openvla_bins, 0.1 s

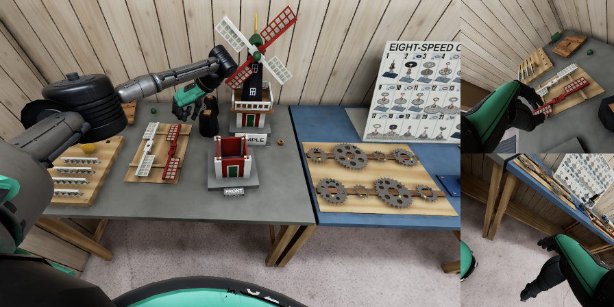R 464 507 430, 0 64 77, 29 -73 61, 96, tips 15 -12 123, 21 106 124, 4 106 125, -13 107 122, -28 104 102. L -137 -123 675, -7 65 75, 100 1 8, 13, tips 15 -33 124, 24 -61 126, 6 -61 125, -10 -40 66, -22 -39 59. Base. Head 17 49. Camera 1454, 0 -65 -76

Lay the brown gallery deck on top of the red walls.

128 128 128 128 128 128 255 128 128 128 128 128 128 128 128 128 128 128 128 128 128 128 128 128 128 128 128 128 35 128 128 128 128 128 128 128 128 128 128 128 128 128 128 128 128 149 128 128 128
